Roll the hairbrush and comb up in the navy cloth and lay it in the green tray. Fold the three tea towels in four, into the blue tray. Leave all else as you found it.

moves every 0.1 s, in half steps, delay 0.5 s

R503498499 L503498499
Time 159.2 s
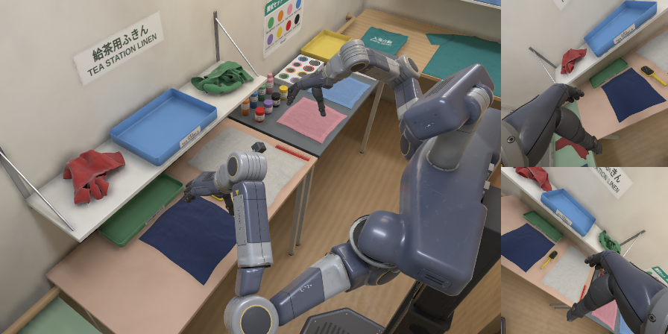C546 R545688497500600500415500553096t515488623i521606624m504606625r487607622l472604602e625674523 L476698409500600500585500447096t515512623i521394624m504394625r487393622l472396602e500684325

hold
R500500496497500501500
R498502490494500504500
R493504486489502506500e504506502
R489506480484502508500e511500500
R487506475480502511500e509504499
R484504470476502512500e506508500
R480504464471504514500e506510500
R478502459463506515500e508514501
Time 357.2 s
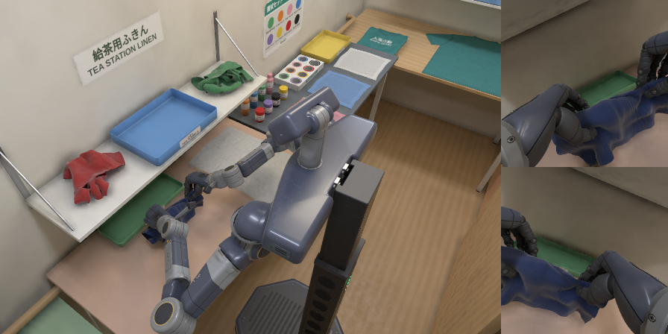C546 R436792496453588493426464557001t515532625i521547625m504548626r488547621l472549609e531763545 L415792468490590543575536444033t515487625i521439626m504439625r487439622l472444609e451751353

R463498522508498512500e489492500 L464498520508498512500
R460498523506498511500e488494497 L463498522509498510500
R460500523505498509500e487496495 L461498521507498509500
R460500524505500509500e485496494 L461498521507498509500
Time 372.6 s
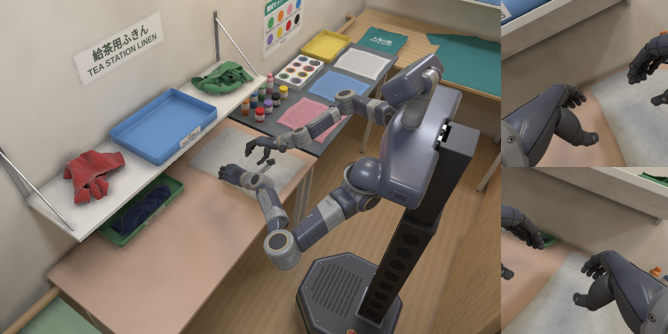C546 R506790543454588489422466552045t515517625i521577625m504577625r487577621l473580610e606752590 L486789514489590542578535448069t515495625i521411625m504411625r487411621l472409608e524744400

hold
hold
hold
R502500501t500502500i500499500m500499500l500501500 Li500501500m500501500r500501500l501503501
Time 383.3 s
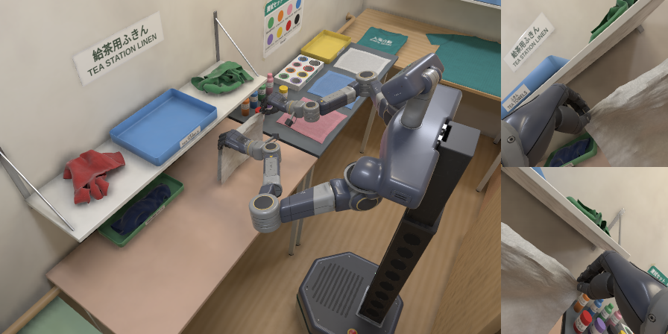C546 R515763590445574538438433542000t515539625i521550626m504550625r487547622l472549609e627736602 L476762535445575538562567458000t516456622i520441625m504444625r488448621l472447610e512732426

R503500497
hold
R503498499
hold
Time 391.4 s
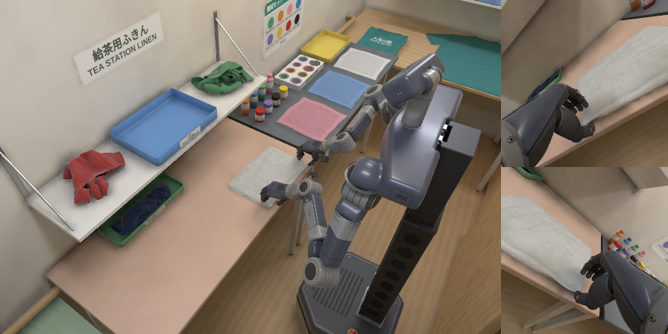C546 R563806557482598512420479556036t515521624i521572625m504572625r488572622l472575609e640751599 L525806502482598512580521445036t515479625i521428625m504428625r487427622l473425609e557783405

R485492494501508498500 L477490525500526500500
R487494495501508498500 L477492525500528500500
R487494495501510498500 L478492528500526500500
R487494495500510496500 L477494529500526500500
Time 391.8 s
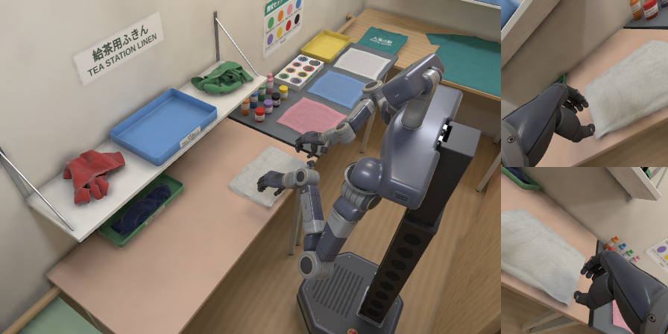C546 R559795558483598512420479556036t515521624i521572625m504572625r488572622l472575609e636748600 L520796507483598512578521441036t515479625i521428625m504428625r487427622l473425609e553786414

R487496495500508496500 L478494532499528502500
R486496492501508498500 L478494532499526502500
R487496490501508498500 L477496534500526500500e457462510
R489496491502508496500 L479496535500526500500
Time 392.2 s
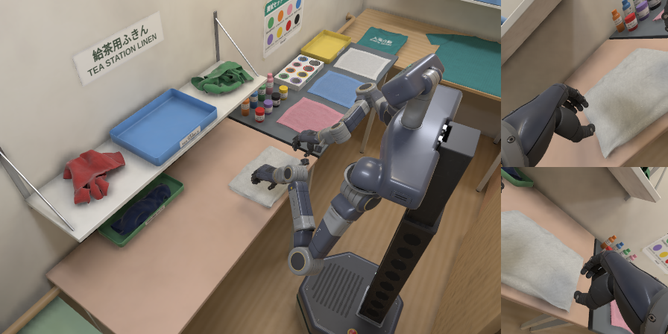C546 R556794557486598514424481562036t515521624i521572625m504572625r488572622l472575609e628750598 L515794513486598514565520426036t515479625i521428625m504428625r487427622l473425609e544781414

R489496491502508496500 L478496537500526500500
R487498488501510498500 L480496537498526499500
R488498487501510498500 L480496539498526499500
R490498487501508498500 L481498540500526500500
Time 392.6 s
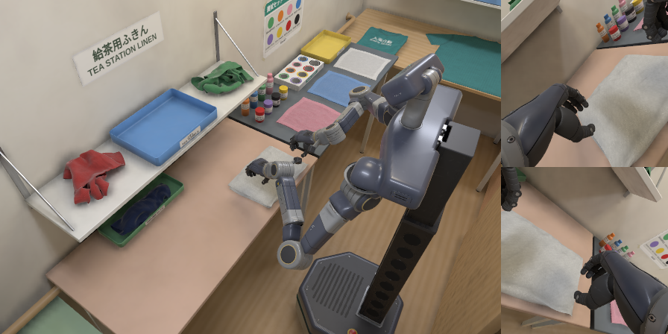C546 R553793556490598514427483566036t515521624i521572625m504572625r488572622l472575609e621752596 L510793521489598516548519414036t515479625i521428625m504428625r487427622l473425609e534773416

R493498486501506498500 L483498536502524501500
R495498487501506498500 L487498531500520500500
R498500490501504498500 L490498524500514500500
R498500495500504500500 L496498516500510500500
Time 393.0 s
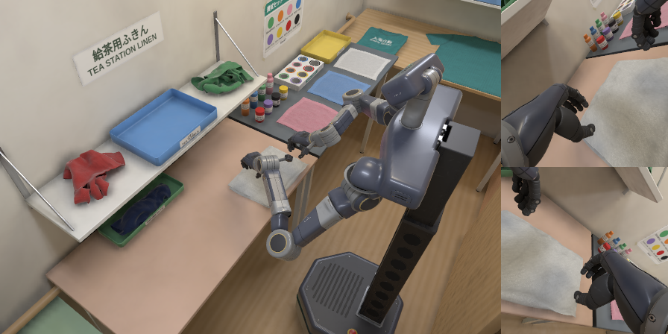C546 R550793553493599516432484571036t515521624i521572625m504572625r488572622l472575609e613754592 L505793529493598516530517406036t515479625i521428625m504428625r487427622l473425609e526765421

R499498497500502500500 L500498506
hold
hold
hold
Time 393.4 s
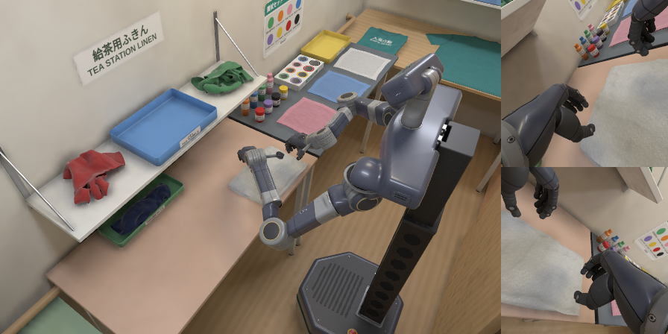C546 R548793551496599516435485574036t515521624i521572625m504572625r488572622l472575609e608755589 L501793537496599517515517403036t515479625i521428625m504428625r487427622l473425609e522761428

B500503497
B500509489
L501498498 B499518480
B499527470
B499535462
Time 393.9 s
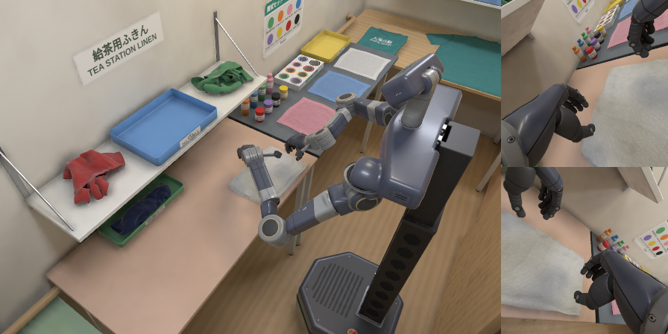C546 R548793551496599516435485575036t515521624i521572625m504572625r488572622l472575609e608755589 L501793538496598517513517402036t515479625i521428625m504428625r487427622l473425609e521761429

B499542454
B498548446
B499554439
B500558435
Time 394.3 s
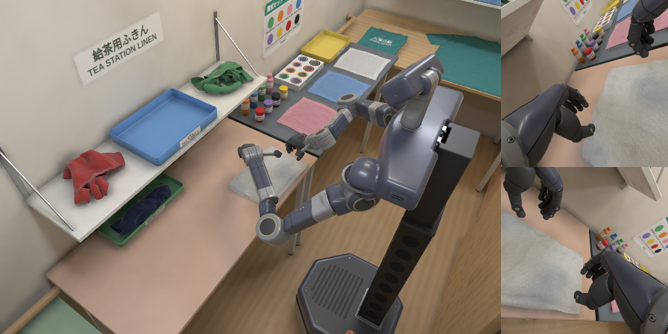C546 R549793550496599516439485578036t515521624i521572625m504572625r488572622l472575609e611755583 L502793539497599517509517402036t515479625i521428625m504428625r487427622l473425609e515761429

B500562431
B500565427
B500566425
B500566425
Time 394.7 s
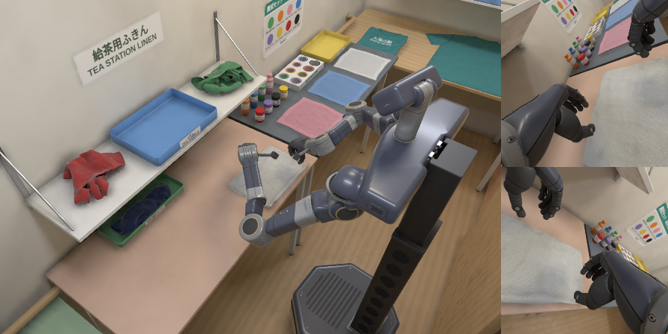C546 R551793544499599517451485586036t515521624i521572625m504572625r488572622l472575609e618755567 L502793541499599517494517402036t515479625i521428625m504428625r487427622l473425609e498761430

B500566426
B500565428
B500562431
B500557436
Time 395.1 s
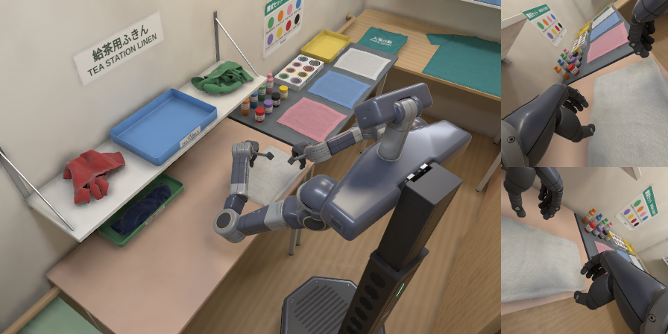C546 R553793537503599517471485594036t515521624i521572625m504572625r488572622l472575609e623755544 L504793543503599517473517405036t515479625i521428625m504428625r487427622l473425609e476761437

B500552441
B499547447
B499540454
B499533463
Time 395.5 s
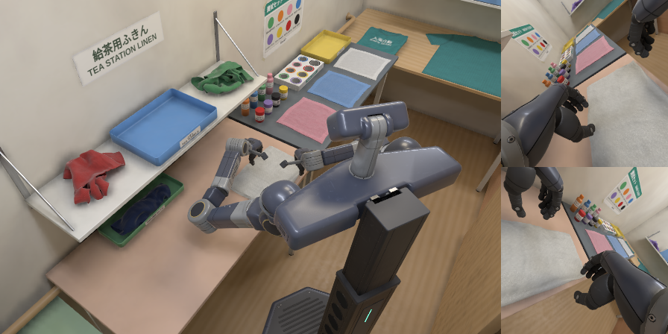C546 R552793528506599516493485599036t515521624i521572625m504572625r488572622l472575609e622755520 L507793546507598516452517414036t515479625i521428625m504428625r487427622l473425609e456761448

B499525472
B499517481
B499508491
hold
